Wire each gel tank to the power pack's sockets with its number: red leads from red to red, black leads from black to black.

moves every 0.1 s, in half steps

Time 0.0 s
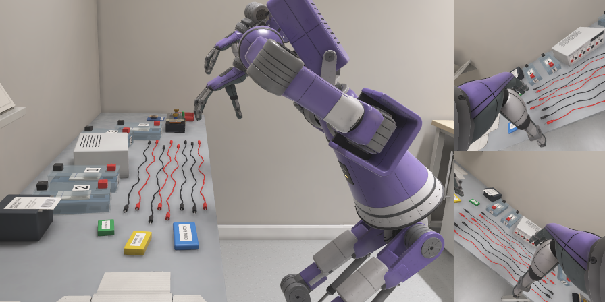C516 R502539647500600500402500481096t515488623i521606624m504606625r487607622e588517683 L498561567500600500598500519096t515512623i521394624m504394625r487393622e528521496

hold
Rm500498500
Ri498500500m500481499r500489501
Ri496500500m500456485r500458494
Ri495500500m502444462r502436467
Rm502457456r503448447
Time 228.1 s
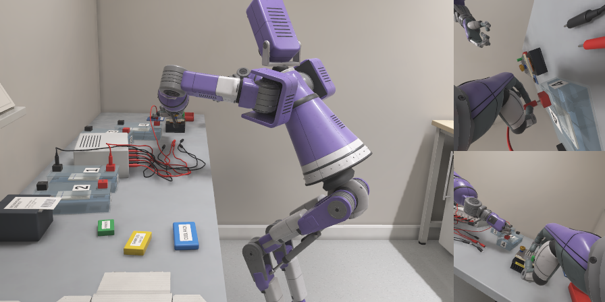C516 R483590803462583458414452484010t517529607i518565608m507544574r490540566e586578798 L424601755414533540457497410000t518465606i519444609m507455563r490457556e457549649

L500510500t502488494
L499514498t502486493i501517488
L499514498t503484491i503518487
L500516500t504481489i505519486
L502520499t504479487i505521484
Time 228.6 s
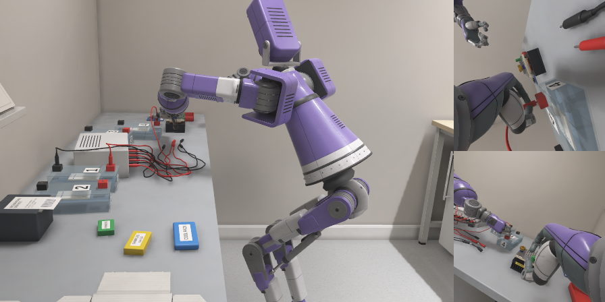C516 R484590803462583459414452484010t517529607i518565608m507544574r490540566e586578798 L424603756414533540457497410000t517464606i518444608m507455563r490457556e457551649

L501522497t505477485i506522482
L501520497
L501518497
Li506523482
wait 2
L501514497t505481489i505520486
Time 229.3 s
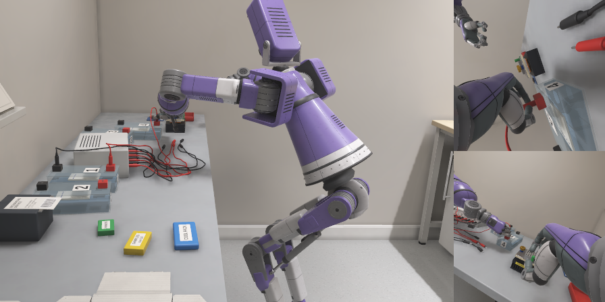C516 R484590803462583459414452484010t517529607i518565608m507544574r490540566e586578798 L424604756414532540457498410000t517463606i518443608m507455563r490457556e457553649

L501508497t504486492i504516489m500500499r500499499
L501504497t504490495i503512492
L502502499t503494497i502509494
L502500499t503496498i502508495
L501498497t502497499i501506496m500500501
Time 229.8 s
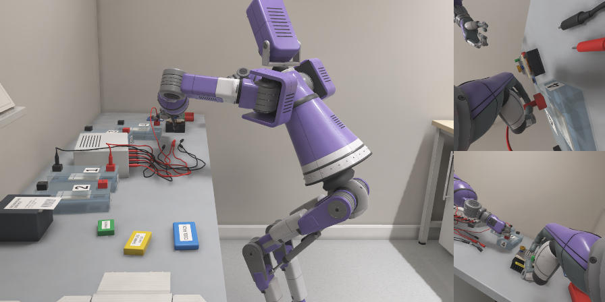C516 R483590803462583458414452484010t517529607i518565608m507544574r490540566e586578798 L424604756414533540457497410000t518464606i519444608m507455562r490456555e457552649

Lt501497499i501505497r500501501
L501500497t501498499m500501502r500501502
Li501504498m500501503r500501503
Lr500501503
Lt500499500i500503499
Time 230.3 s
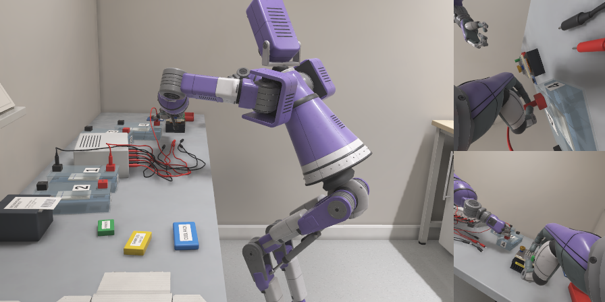C516 R483590804462583458414452484010t517529607i518565608m507544574r490540566e586578798 L424604756414533540457497410000t518465606i519443609m507456565r490458558e457551649

Li500501499m500500499r500500499
Lt500501500i500500499
Lt500501500i500499500
L500502500t500502500i500498500
Lt500503500i500498500
L503498498t500506500i499493499m500500501r500500501
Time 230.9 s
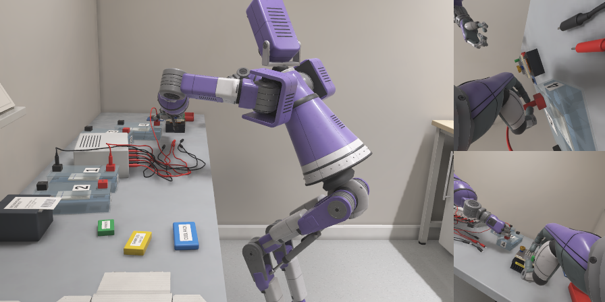C516 R483590803462583458414452484010t517529607i518565608m507544574r490540566e586578798 L424604755414533540457497410003t518467606i518440609m507456564r490457557e457552648

L524486489t500504500m500501505r500501505
L543474478502496496500i499496499m500500506e502464482
L545474477505490487500m499500506r500501506
L534482482509482477500m499500506r500501505
L524494486511478471500t499500500
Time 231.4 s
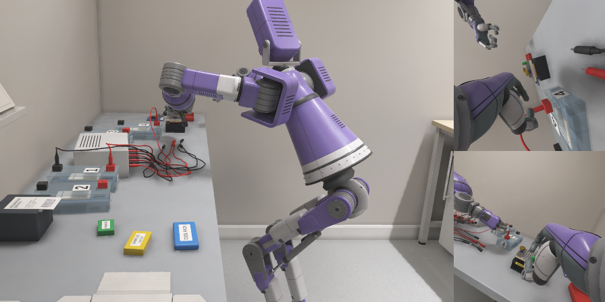C516 R483590803462583458414452484010t517529607i518565608m507544574r490540566e586578798 L432600751415539535463504407010t518471606i517435608m506456571r490459564e458546645

L519494489513478469500m500500502
L517498489511480471500m500500501
L514500488511480471500
L513504487511478471500
L512506485511478471500
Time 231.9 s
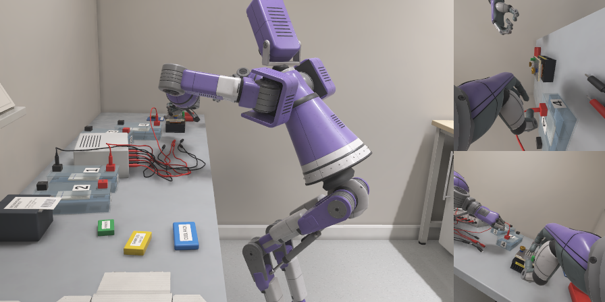C516 R483590803462583458414452484010t517529607i518565608m507544574r490540566e586578798 L437600748422557526483520404010t517471606i517435608m506457574r490459566e457547644

L512508485510478469500e499502496
L511506488511478471500e499500496
L511506488511478471500
L510508486511480471500
L509508484511480471500
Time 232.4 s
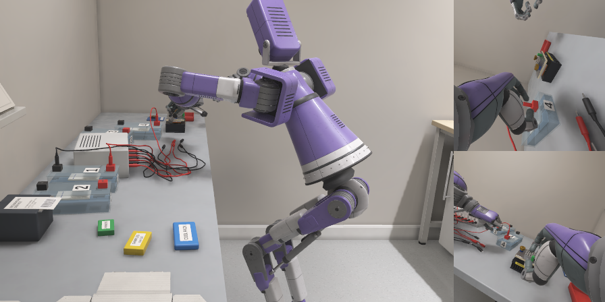C516 R483590804462583458414452484010t517529607i518565608m507544574r490540566e586577798 L440603743437576518512531406010t517471606i517435608m506457574r490459566e457549642

L509508484511478471500
L510508486511478471500
L510508486511478471500
L509508484511478471500
L509508484511478471500e499506488
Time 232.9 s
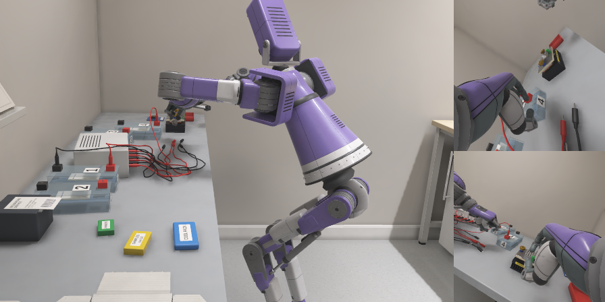C516 R483590803462583458414452484010t517529607i518565608m507544574r490540566e586577798 L444605739456589516539534414010t517471606i517435608m506457574r490459566e457552639

L509508484511478471500e499506484
L509508484511478471500e500508486
L509508484511480471500e500510483
L509510484511480471500e500510483
L510512483511478471500
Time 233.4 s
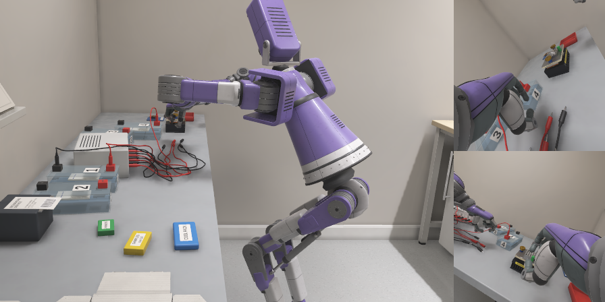C516 R483590803462583459414452484010t517529607i518565608m507544574r490540566e586578798 L447608735478596519563528428010t517471606i517435608m506457574r490459566e457555635

L510510483511478471500
L509508484511478471500
L509510484511480471500
L510512483511480471500
L509512484511478471500
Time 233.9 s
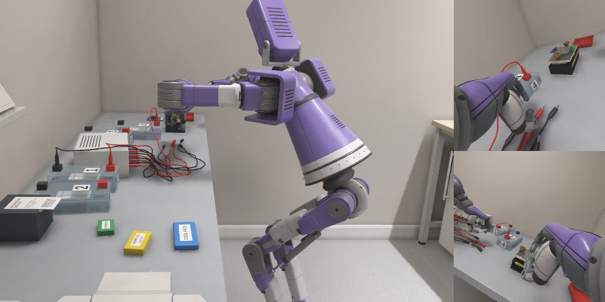C516 R483590803462583458414452484010t517529607i518565608m507544574r490540566e586578798 L450610731498596526580517443010t517471606i517435608m506457574r490459566e457559630

L511518488511478471500
L509522492513480472500e503514486
L510528501510486479500
L509532510505490487500
L507524510
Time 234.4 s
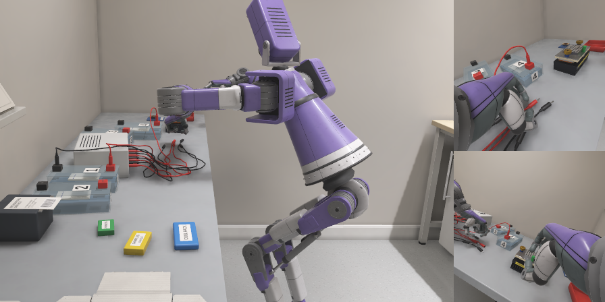C516 R483590803462583459414452484010t517529607i518565608m507544574r490540566e586578798 L453617730516592537591501459010t517471606i517435608m506457574r490459566e457564628

hold
L500500500500500500500
hold
L499500503500498500500
L503502515500488500500
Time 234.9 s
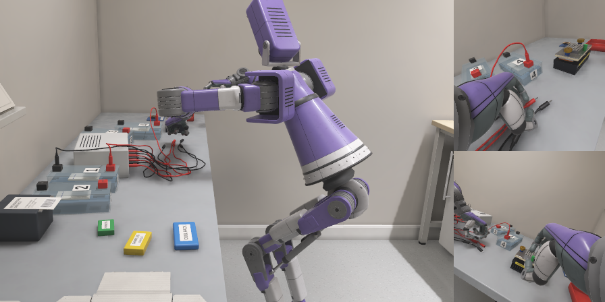C516 R483590803462583459414452484010t517529607i518565608m507544574r490540566e586578798 L454618731516591537592500460010t517471606i517435608m506457574r490459566e457564629

L507506529500478500500
L511512538500472500500
L510518537500472500500
L507528529499476498500e501516552
L505534521499482498500
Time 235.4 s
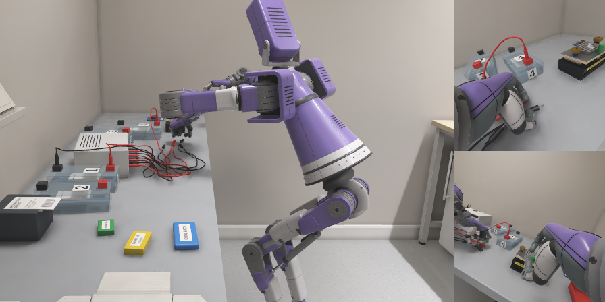C516 R483590803462583459414452484010t517529607i518565608m507544574r490540566e586578798 L456623740508591540598499482010t517471606i517435608m506457574r490459566e457569643

L503532512
L501526504
L498514501
hold
L504500499
